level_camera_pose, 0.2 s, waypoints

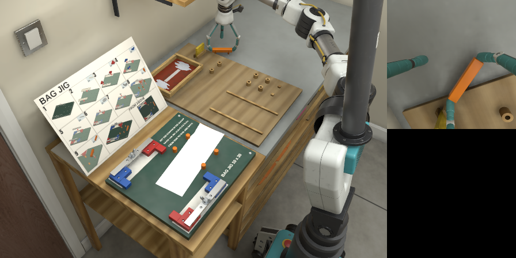R 122 969 1421, 0 98 18, -2 18 -98, 96, tips 0 -51 200, 50 26 200, -50 26 199. Base. Camera 1004, -1 73 68, 100 1 0
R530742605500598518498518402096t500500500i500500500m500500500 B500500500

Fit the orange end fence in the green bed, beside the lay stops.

R530742605500598518498518402084t500497500i495503500m505503500
